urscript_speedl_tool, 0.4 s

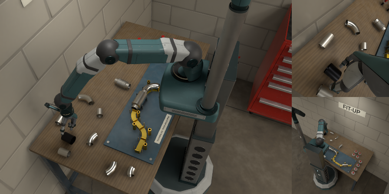R -412 1222 699, -29 80 -53, 38 60 70, 38, tips 15 11 125, 16 83 125, 6 44 74. Base. Camera 2162, 0 80 60, 100 0 0

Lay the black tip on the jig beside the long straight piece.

speedl(in_tool([-0.001, 0.050, 0.085, 0.00, 0.00, 0.00]), a=5)
rq_move(154)
set_thumb([0.000, 0.000, 0.000])
set_index([0.000, 0.000, 0.000])
set_middle([0.000, 0.000, 0.000])
set_base([0.000, 0.000, 0.000])
